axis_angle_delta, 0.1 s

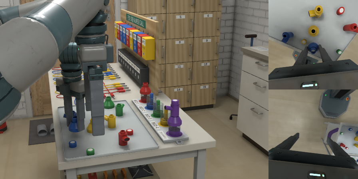R 446 -349 251, 0 0 -100, 0 100 0, 128. L 419 76 49, 0 0 -100, 59 -81 0, 48. Base. Camera 379 -1045 540, 21 93 -31, 97 -23 -1

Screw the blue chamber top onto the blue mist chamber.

right position: 0.0 0.0 0.0
left position: 3.2 1.8 3.7; rotation: 0.01 0.00 1.00 8.6; gripper: 3.9
base: 0.0 0.0 0.0
